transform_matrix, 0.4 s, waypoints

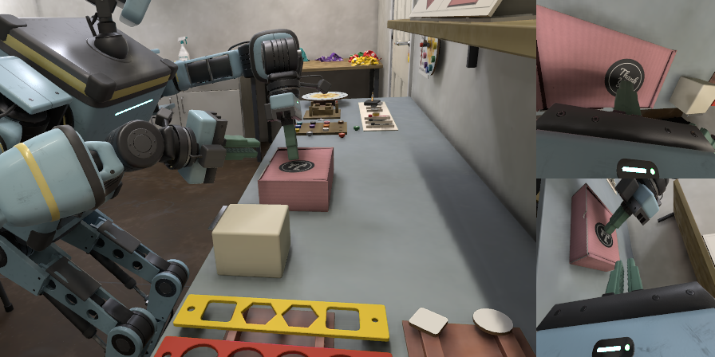R 504 -188 146, 64 73 -23, 32 2 95, 8. L 558 -46 88, 14 -30 -94, 0 -95 30, 0. Base. Camera 687 -851 349, -21 91 -36, 98 20 -7
right matrix: -0.695 0.319 0.644 0.504 0.685 0.021 0.729 -0.188 0.219 0.948 -0.233 0.146; gripper: 0.008
left matrix: 0.990 0.005 0.141 0.558 0.047 -0.953 -0.300 -0.046 0.133 0.304 -0.943 0.088; gripper: 0.000
base: 0.000 0.000 0.000

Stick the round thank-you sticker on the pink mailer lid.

right matrix: -0.692 0.317 0.648 0.504 0.688 0.017 0.726 -0.187 0.219 0.948 -0.230 0.146; gripper: 0.009
left matrix: 0.990 -0.002 0.142 0.547 0.042 -0.951 -0.308 -0.042 0.136 0.311 -0.941 0.074
